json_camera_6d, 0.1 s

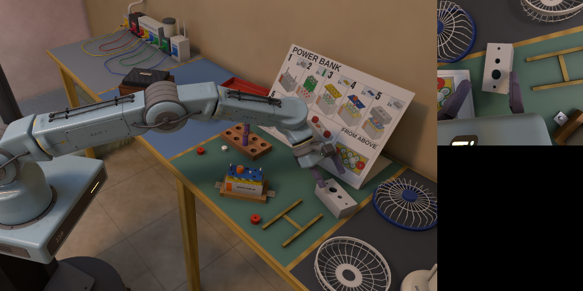R 272 96 915, 44 90 3, -78 40 -47, 72. Base. Camera 725, 0 -78 -63
{"arm": {"position": [0.272, 0.096, 0.915], "rotation": [0.437, -0.189, -0.880, -0.784, 0.399, -0.475], "gripper": 0.072}, "base": [0.000, 0.000, 0.000]}

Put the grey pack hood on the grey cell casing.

{"arm": {"position": [0.274, 0.103, 0.921], "rotation": [0.447, -0.206, -0.870, -0.775, 0.397, -0.492], "gripper": 0.072}, "base": [0.000, 0.000, 0.000]}
